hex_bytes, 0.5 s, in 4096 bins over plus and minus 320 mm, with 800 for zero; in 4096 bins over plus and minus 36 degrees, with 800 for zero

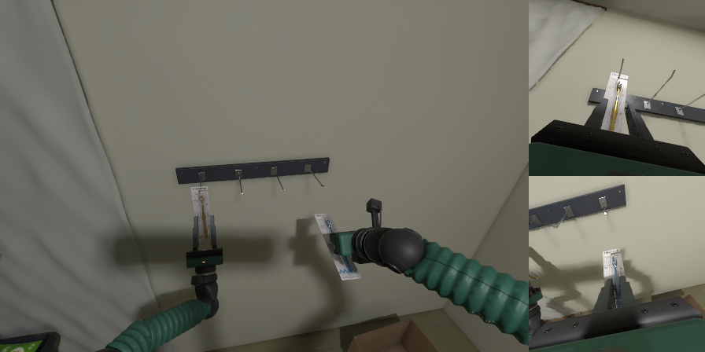R 203 456 490, -11 61 78, 99 0 14, 15. L -198 489 609, -8 -76 64, 99 4 17, 40. Base. Head -8 28. Camera 578, 0 47 88, 100 0 0

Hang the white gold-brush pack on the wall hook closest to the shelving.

800800800800800800E868467F77B58057ED7F9A36800800800800800
